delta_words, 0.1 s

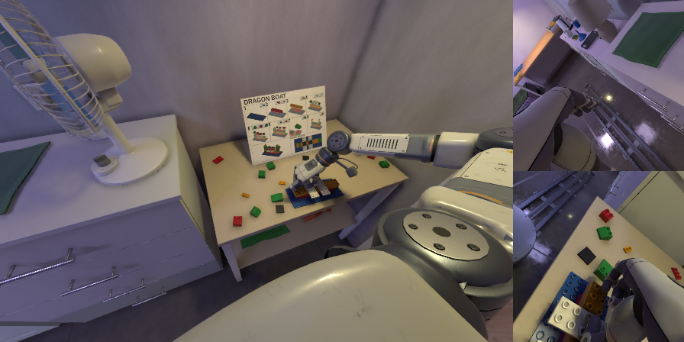R 184 552 402, 2 100 1, -96 2 -26, 21, tips 18 22 104, 16 74 108, 6 44 74, -10 40 66, -22 39 59. L -344 78 41, -1 100 -6, 100 2 4, 96, tips 15 12 123, 21 -106 124, 4 -106 125, -13 -107 122, -28 -104 102. Base. Head -29 48. Camera 599, 0 74 67, 100 0 0

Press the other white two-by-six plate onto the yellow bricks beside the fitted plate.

R left 3 up 6 near 3 tipnear 1 tipleft 1 open 5t498495504i500500500m500500500r500500500l500500500 L right 1 away 4 tipaway 0 E500500
